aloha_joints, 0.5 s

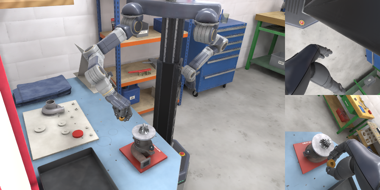R joints 24 67 -69 55 94 -79 -70, 562 -78 234, 0 -1 -100, -7 100 -1, 17, tips 15 30 124, 23 60 125, 7 63 126, -10 43 56, -22 42 51. L joints -17 -63 -17 120 -1 -103 0, -147 185 149, -91 39 -14, -2 29 96, 96, tips 15 12 123, 21 -106 124, 4 -106 125, -13 -107 122, -28 -104 102. Torso joints 675. Base. Camera 1377 268 869, -83 -25 -50, -31 95 3
[-0.299, -1.091, -0.300, 2.089, -0.009, -1.797, 0.004, 1.00, 0.015, 0.012, 0.123, 0.021, -0.106, 0.124, 0.004, -0.106, 0.125, -0.013, -0.107, 0.122, -0.028, -0.104, 0.102, 0.414, 1.172, -1.206, 0.965, 1.633, -1.377, -1.221, 0.17, 0.015, 0.030, 0.124, 0.023, 0.060, 0.125, 0.007, 0.063, 0.126, -0.010, 0.043, 0.056, -0.022, 0.042, 0.051, 0.675, 0.000, 0.000, 0.000]

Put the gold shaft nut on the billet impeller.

[-0.298, -1.091, -0.300, 2.088, -0.009, -1.796, 0.004, 1.00, 0.015, 0.012, 0.123, 0.021, -0.106, 0.124, 0.004, -0.106, 0.125, -0.013, -0.107, 0.122, -0.028, -0.104, 0.102, 0.105, 1.230, -1.189, 0.723, 1.704, -1.461, -1.459, 0.02, 0.017, 0.046, 0.119, 0.023, 0.053, 0.123, 0.007, 0.056, 0.123, -0.010, 0.043, 0.056, -0.021, 0.042, 0.051, 0.676, 0.000, 0.000, 0.000]
